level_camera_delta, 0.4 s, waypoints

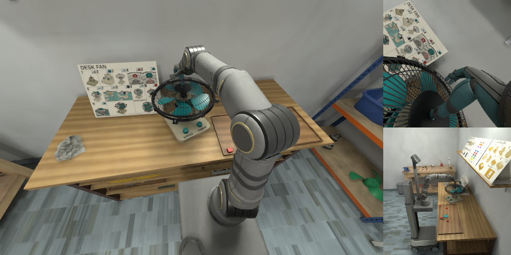R -57 352 552, -8 98 18, -39 -20 90, 72, tips 13 -4 104, 20 81 105, 6 80 105. Base. Head -9 53. Camera 606, 0 79 61, 100 0 0

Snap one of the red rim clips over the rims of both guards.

R500490499500500500499t500502500i500500500m500500500
